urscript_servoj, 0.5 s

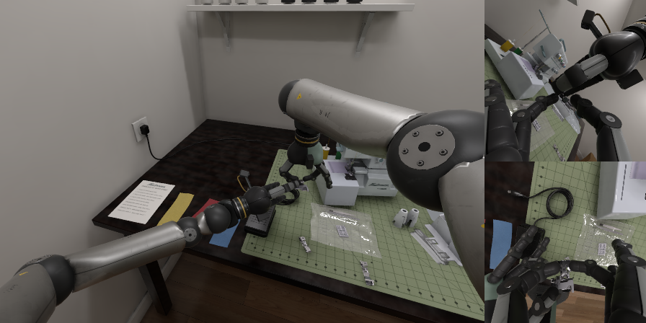R joints 114 -19 -140 38 -64 50 -137, 701 27 176, 15 -3 -99, 32 -94 7, 11, tips 0 -16 130, 23 79 145, 0 13 132, -23 77 145. L joints 38 44 -58 101 8 10 -166, 668 47 179, 63 -75 18, -59 -33 74, 17, tips 0 17 145, 23 -99 132, 0 -18 147, -23 -99 132. Torso joints 599. Camera 140 29 594, 80 26 -55, 31 -95 0
servoj([1.9917, -0.3238, -2.4428, 0.6667, -1.1155, 0.8757, -2.3933]) # right
rq_move(232) # right
set_thumb([0.000, -0.016, 0.130]) # right
set_index([0.023, 0.079, 0.145]) # right
set_middle([0.000, 0.013, 0.132]) # right
set_ring([-0.023, 0.077, 0.145]) # right
servoj([0.6644, 0.7747, -1.0156, 1.7575, 0.1426, 0.1702, -2.9024]) # left
rq_move(220) # left
set_thumb([0.000, 0.017, 0.145]) # left
set_index([0.023, -0.099, 0.132]) # left
set_middle([0.000, -0.018, 0.147]) # left
set_ring([-0.023, -0.099, 0.132]) # left
set_torso([0.599])

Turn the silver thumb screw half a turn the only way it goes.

rq_move(255) # right
set_thumb([0.000, -0.005, 0.122]) # right
set_index([0.023, 0.078, 0.145]) # right
set_middle([0.000, -0.007, 0.118]) # right
set_ring([-0.023, 0.078, 0.145]) # right
servoj([0.6721, 0.8005, -0.9700, 1.8182, 0.0291, 0.0559, -2.6359]) # left
rq_move(226) # left
set_index([0.023, -0.103, 0.129]) # left
set_middle([0.000, -0.016, 0.146]) # left
set_ring([-0.023, -0.102, 0.129]) # left
